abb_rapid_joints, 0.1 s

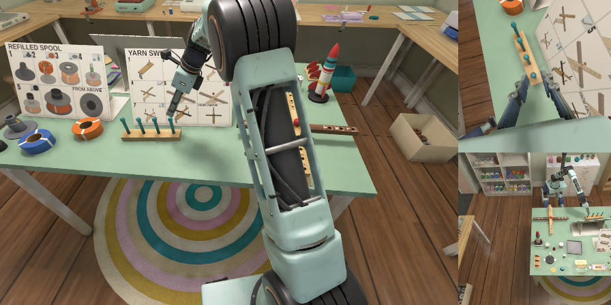R joints -13 38 -6 76 35 55 98, 657 222 145, 18 45 -88, 96 -29 5, 34. Torso joints 262. Base. Camera -1 123 597, 67 -11 -74, -16 -99 0
MoveAbsJ [-13.1,38.1,-5.8,75.7,34.8,55.4,97.6], vmax, fine, tool0;
g_MoveTo 33.8;
Set_torso [262.0];
Set_base [0.0,0.0,0.0];

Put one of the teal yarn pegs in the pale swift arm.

MoveAbsJ [-13.6,38.3,-5.4,77.4,38.4,52.3,102.3], vmax, fine, tool0;
Set_base [-0.1,0.1,0.0];
